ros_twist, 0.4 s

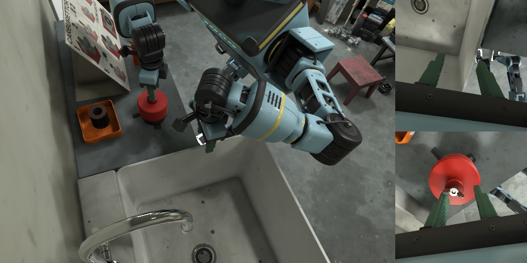R 473 29 129, -1 0 -100, -72 -69 0, 42. L 474 284 177, 0 0 -100, -34 -94 0, 54. Base. Camera 782 568 878, -37 -38 -85, -78 62 6

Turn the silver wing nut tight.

right_twist: {linear: {x: 0.005, y: -0.068, z: -0.001}, angular: {x: -0.02, y: 0.00, z: 0.21}}
right_gripper: {position: 0.042}
left_twist: {linear: {x: 0.000, y: 0.000, z: 0.000}, angular: {x: 0.00, y: 0.00, z: 0.00}}
left_gripper: {position: 0.054}
cmd_vel: {linear: {x: 0.000, y: 0.000}, angular: {z: 0.000}}
